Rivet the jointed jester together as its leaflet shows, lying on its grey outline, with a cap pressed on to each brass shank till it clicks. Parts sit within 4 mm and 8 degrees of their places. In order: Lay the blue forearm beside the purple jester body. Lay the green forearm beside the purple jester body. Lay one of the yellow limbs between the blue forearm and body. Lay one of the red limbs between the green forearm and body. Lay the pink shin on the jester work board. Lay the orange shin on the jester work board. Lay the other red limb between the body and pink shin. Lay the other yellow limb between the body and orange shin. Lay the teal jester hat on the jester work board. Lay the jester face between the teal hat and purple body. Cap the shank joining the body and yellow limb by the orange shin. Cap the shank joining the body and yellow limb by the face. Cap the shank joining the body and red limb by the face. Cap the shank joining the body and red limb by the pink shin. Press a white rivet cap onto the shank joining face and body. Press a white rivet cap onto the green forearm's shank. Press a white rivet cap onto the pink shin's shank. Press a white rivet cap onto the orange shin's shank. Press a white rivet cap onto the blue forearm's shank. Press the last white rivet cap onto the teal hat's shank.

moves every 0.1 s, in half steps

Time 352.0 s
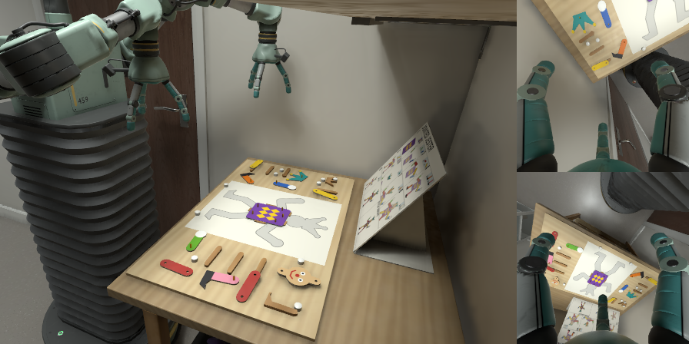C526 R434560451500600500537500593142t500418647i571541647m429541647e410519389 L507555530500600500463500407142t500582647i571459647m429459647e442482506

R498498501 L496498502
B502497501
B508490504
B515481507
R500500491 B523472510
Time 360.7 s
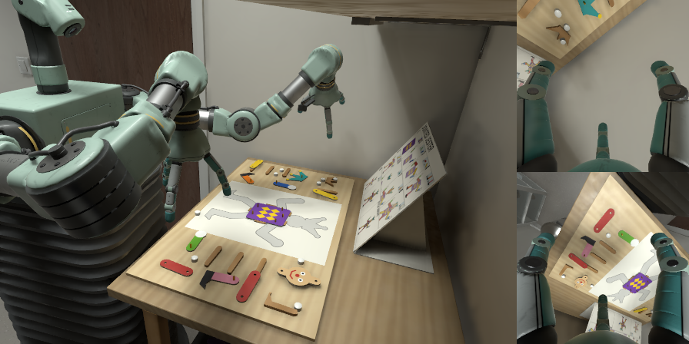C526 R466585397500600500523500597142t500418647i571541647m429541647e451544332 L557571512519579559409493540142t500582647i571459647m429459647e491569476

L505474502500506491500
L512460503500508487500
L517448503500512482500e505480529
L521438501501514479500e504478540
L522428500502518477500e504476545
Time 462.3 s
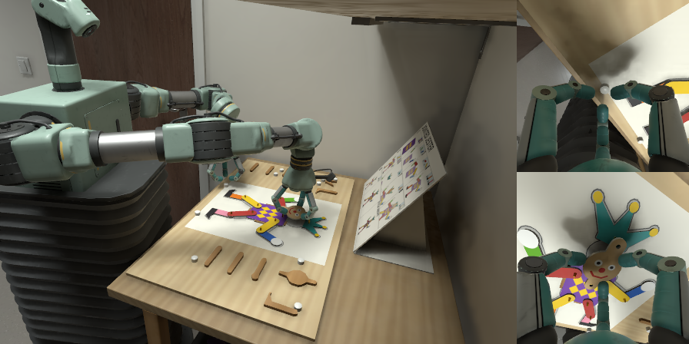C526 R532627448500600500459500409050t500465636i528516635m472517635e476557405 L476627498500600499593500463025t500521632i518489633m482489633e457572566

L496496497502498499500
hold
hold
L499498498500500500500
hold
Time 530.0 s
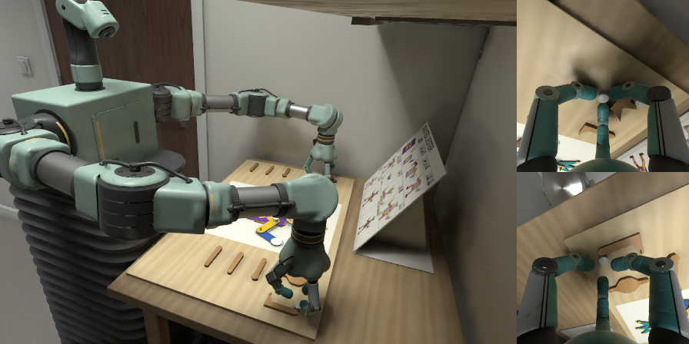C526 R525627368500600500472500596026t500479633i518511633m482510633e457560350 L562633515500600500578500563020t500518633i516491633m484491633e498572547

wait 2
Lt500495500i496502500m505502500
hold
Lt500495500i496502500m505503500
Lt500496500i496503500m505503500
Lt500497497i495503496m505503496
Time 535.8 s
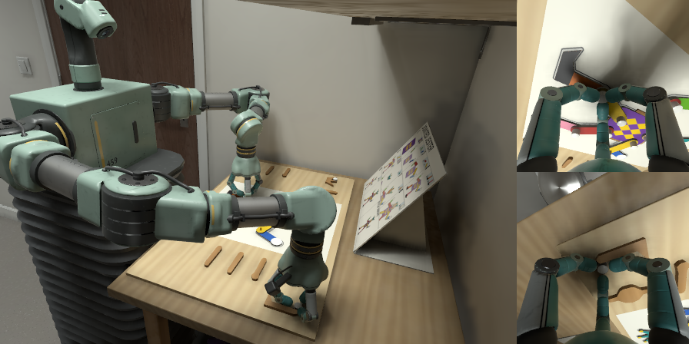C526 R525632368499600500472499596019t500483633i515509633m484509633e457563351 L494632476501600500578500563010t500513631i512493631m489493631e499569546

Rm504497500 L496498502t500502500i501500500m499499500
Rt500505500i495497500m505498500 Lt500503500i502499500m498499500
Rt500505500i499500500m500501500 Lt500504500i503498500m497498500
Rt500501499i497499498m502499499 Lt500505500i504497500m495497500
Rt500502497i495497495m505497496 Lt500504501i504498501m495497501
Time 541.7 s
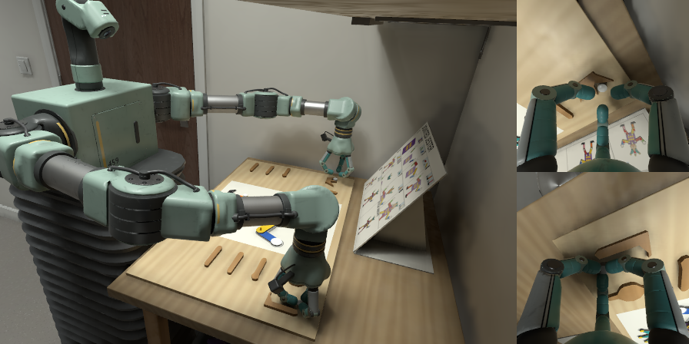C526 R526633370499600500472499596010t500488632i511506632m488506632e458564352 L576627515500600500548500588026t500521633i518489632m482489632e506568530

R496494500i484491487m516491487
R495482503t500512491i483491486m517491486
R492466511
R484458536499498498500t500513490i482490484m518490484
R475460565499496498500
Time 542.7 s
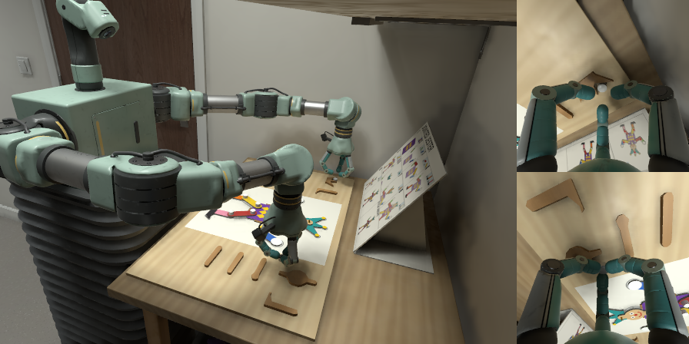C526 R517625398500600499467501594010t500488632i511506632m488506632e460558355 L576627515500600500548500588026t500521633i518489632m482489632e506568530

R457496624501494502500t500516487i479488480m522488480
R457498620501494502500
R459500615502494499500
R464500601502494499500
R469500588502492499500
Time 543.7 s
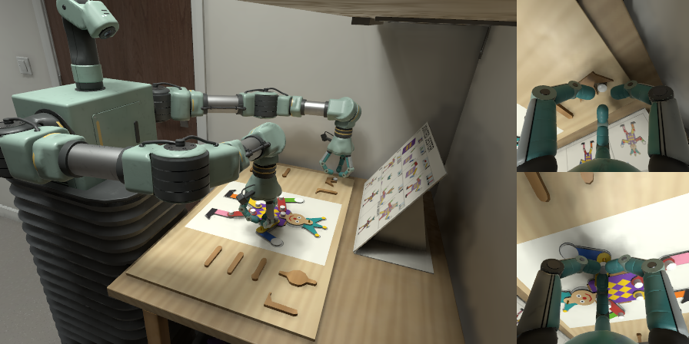C526 R507626432500600500460500592010t500488632i511506632m488506632e468559373 L576627515500600500548500588026t500521633i518489632m482489632e506568530

hold
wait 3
R496504500 L493504499t500498500i499501500m501501500
R494510501 L493512499t500496498i496502498m504502498
R494514501 L494520501500498500500t500499500i499501500m501501500
R496514500 L494522501t500498499i497502499m503502499
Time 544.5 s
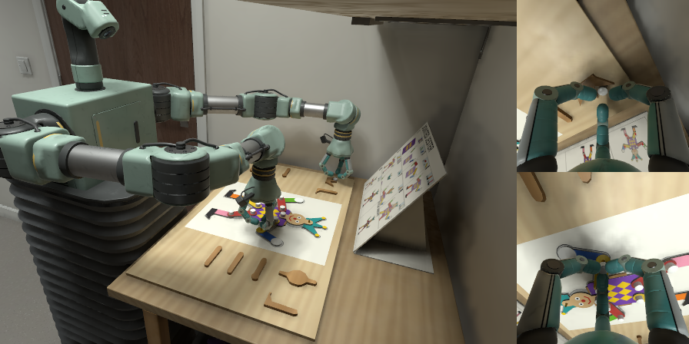C526 R506627432500600500460500592010t500488632i511506632m488506632e468561373 L576630515500600500548500588021t500518632i516491632m484491632e506569530

R497512499 L495518498t500501500i500500501m500500501
R497512499 L495512498t500498499i497502499m503502499
R497510499 L495506498t500500501i501500501m499500501
R497512499
R497512499 Lt500501501
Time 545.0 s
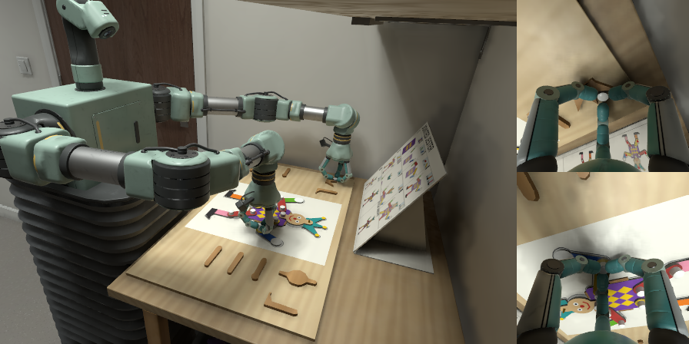C526 R506630432500600500460500592010t500488632i511506632m488506632e468563373 L576632515500600500547500588019t500518632i515491632m484491632e506571530

R497512499
R497518499
R497524499
hold
hold
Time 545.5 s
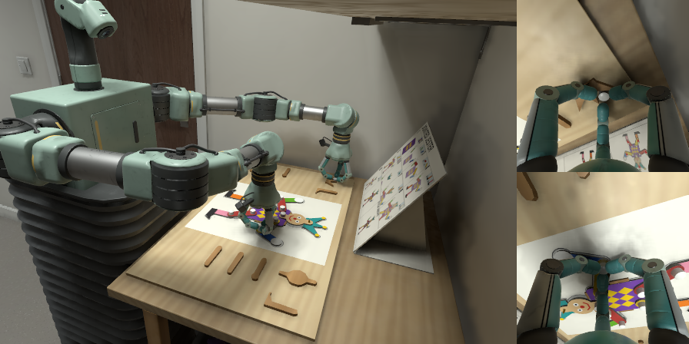C526 R506631432500600500460500592010t500488631i512506632m488507632e468563374 L575632515500600500547500588020t500518633i516491632m484491632e506571529

hold
hold
hold
L500498500
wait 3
R495510498t500512491i483490486m517490486 Lt500496500i496502500m504502500
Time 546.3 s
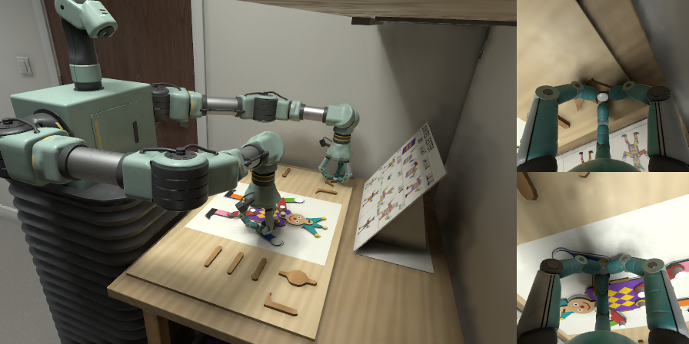C526 R506631432500600500460500592010t500488631i512506631m488507631e468564374 L576632515500600500547500588020t500518632i516491632m484491632e507571529

R495500498t500504497i493496496m507496496 Lt500495500
R495498498t500499500i501500500m500501500 Lt500495500i496502500m504502500
Rt500498500i502501500m498501500 Lt500496500i496502500m504502500
Rt500496500i503502500m497502500 Lt500496500i496502500m504502500
Rt500495500i504503500m496503500 Lt500500499i499500499m501501499
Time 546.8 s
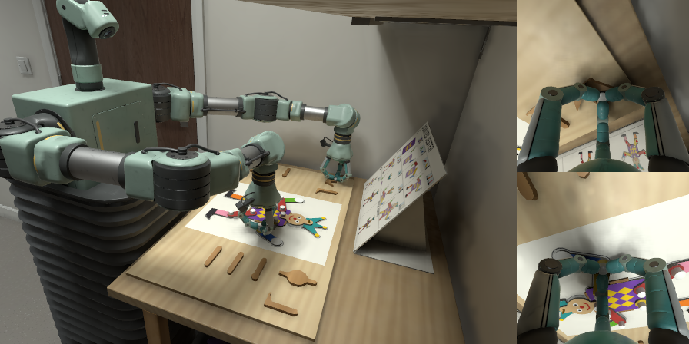C526 R506631432500600500460500592014t500485631i513507631m487507631e468563374 L576632515500600500547500588010t500513633i512493633m488493633e506571529

R497498499t500495501i505503501m495504501 Lt500498498i496502497m504502497
R497494499t500496501i504503501 Lt500498497i496502496m504502496
R497480499
R496462497
R487444486 L496494500
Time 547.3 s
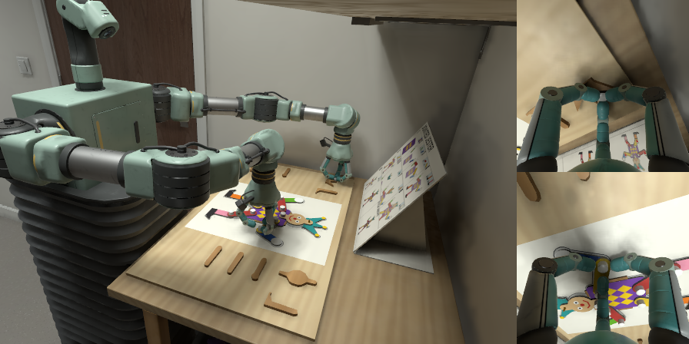C526 R506629432500600500460500592025t500480632i518510632m482511632e468561373 L576633515500600500547500588010t500513632i512493632m489494632e506571529

R476436472t500499500 L496490500t500498499
R456448450e476474440 L495482498
R444464434e471488425 L495478498500498500500e502488490
R440482429 L492480506500482500500
R446490437 L489484514500464500500
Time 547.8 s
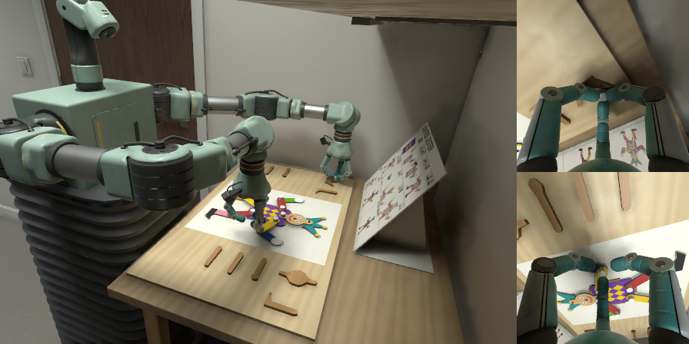C526 R498619422500600500460500592026t500479632i518510632m482511632e463556361 L576630515500600500545500589010t500513632i512493632m489494632e506569530

R457498452 L483492526500446500500
R468498464 L481496531500434500500
R481498478 L482496533500430500500
L483496530500432500500
L485496525500444500500
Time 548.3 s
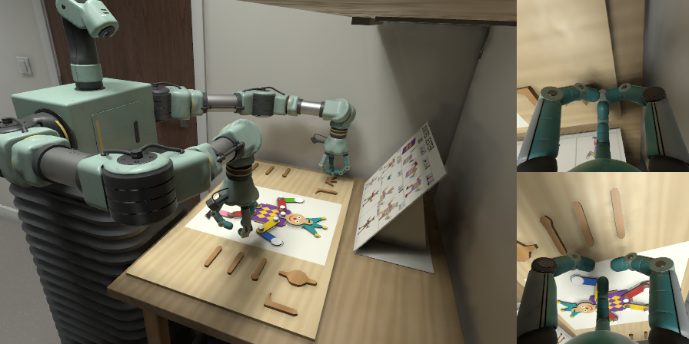C526 R492619414500600500460500592026t500479632i518510632m482511632e458556352 L573629522500600500500500600010t500513632i512493632m489494632e504568536

L488496517500456500500
L492504511500474500500
L493510503
L494514501
L496512500
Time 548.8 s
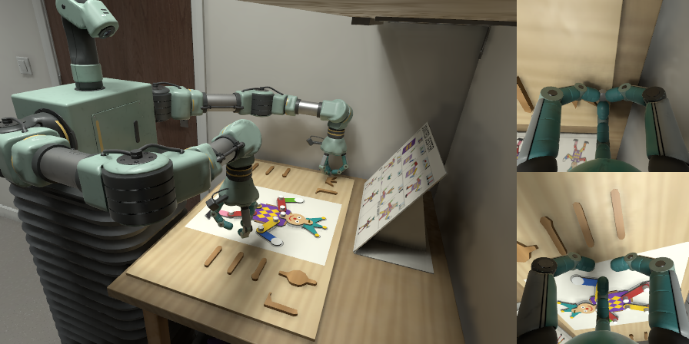C526 R492619414500600500460500592026t500479632i518510632m482511632e458556352 L572631524499600500480500598010t500513632i512493632m489494632e503569539

Li497503498m503501499
L496502497
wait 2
Lt500499499i498502499m502501499
Lt500499500i500499500m501500500
Lt500502500i501499500m499499500
Lt500503500i503498500m497498500
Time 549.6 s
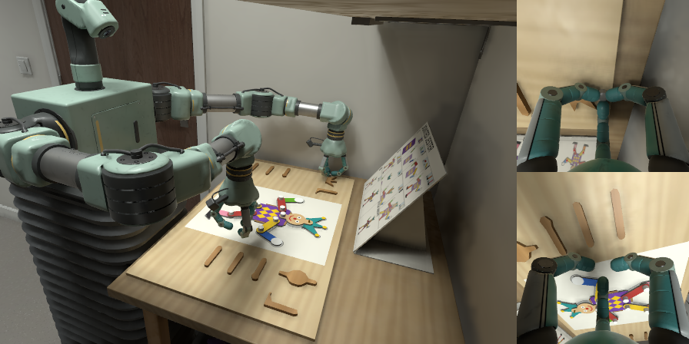C526 R492619414500600500460500592026t500479632i518510632m482511632e458556353 L572632524499600500480500598010t500513632i512493632m489494632e503569538

Lt500504500i504498500m496498500
L496498500i503499500
L496500500t500502500i502499500m498499500
L496500500
Lm499499501
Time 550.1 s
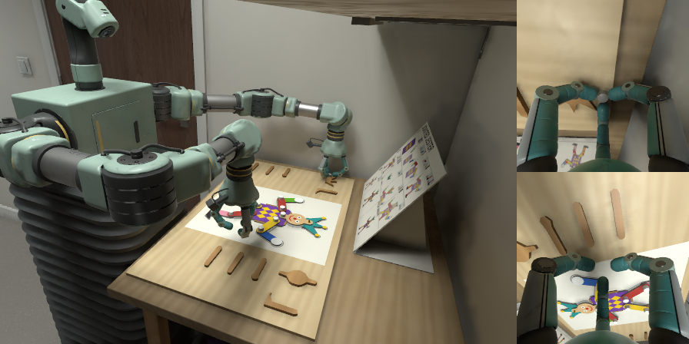C526 R492619414500600500460500592026t500479632i518510632m482511632e458556353 L572633524499600500480500598019t500518632i516491632m485492632e503570539

L496498497
Li500500501
Lt500500501
L496496500
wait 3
L493494499
hold
hold
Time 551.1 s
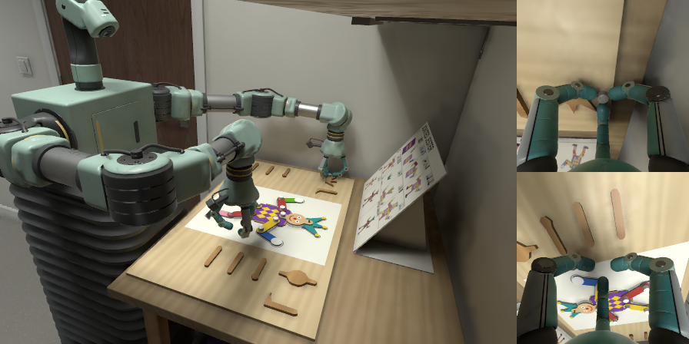C526 R492619414500600500460500592026t500479632i518510632m482511632e458556353 L572633524499600500480500598020t500518633i516491633m484491633e503570539

hold
Lt500496500i496502500m504502500
Lt500495500i495502500m505502500
Lt500495500i495502500m505503500
Lt500495500i495503500m505503500
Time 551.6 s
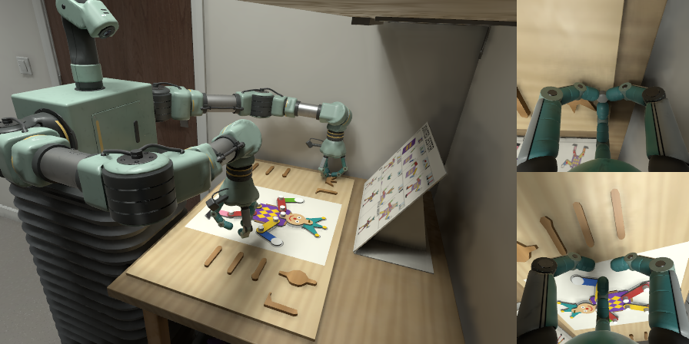C526 R492619414500600500460500592026t500479632i518510632m482511632e458556353 L572633524499600500480500598012t500514633i513493634m488493634e503570539

Lt500497497i495503496m505503496
Lt500490492i486508488m514508488
Lt500485486i479512478m521512478
Lt500484486i478513478m522512478
Lt500484487i478513479m522512479
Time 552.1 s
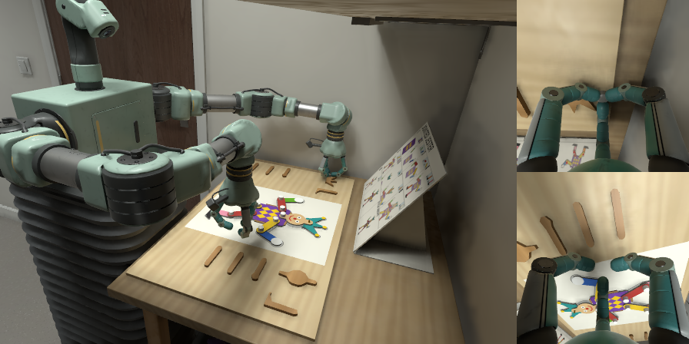C526 R492619414500600500460500592026t500479632i518510632m482511632e458556353 L572633524499600500480500598010t500513632i512493632m489493632e503570539

hold
L495492498
L494480496
L491466486
L482460462499512498500
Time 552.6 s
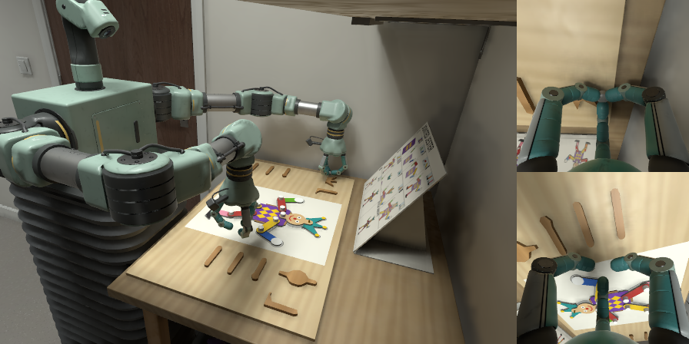C526 R492619414500600500460500592026t500479632i518510632m482511632e458556353 L571630523500600500480500598010t500513632i512493632m489493632e502568540

L471462434499526498500e503480501
L461470408500542500500
L455476391500550500500
L452484379500554500500
R497498499 L449490378500552500500
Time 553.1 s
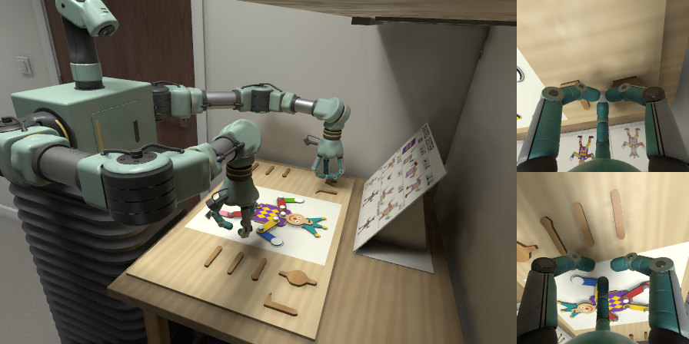C526 R492619414500600500460500592026t500479632i518510632m482511632e458556352 L563625502500600500513500599010t500513632i512493632m489493632e502565540

L449492378500550500500
L449494378499546503500
L451494377499546503500
L451496377500546500500
L451496377500550500500
